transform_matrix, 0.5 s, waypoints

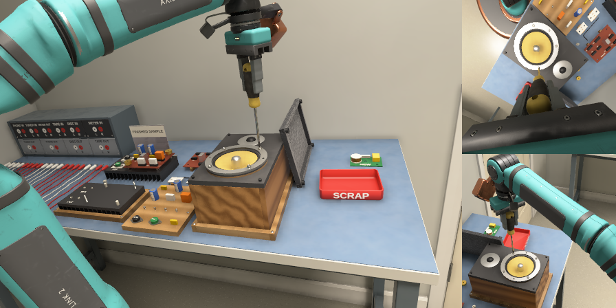R 443 -202 312, 0 1 -100, 63 78 1, 32. Camera -232 -413 476, 84 36 -42, 33 -93 -15
matrix: -0.776 0.631 -0.003 0.443 0.630 0.776 0.011 -0.202 0.009 0.006 -1.000 0.312; gripper: 0.032

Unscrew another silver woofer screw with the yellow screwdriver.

matrix: 0.428 0.904 0.006 0.443 0.904 -0.428 0.004 -0.202 0.006 0.004 -1.000 0.312; gripper: 0.023
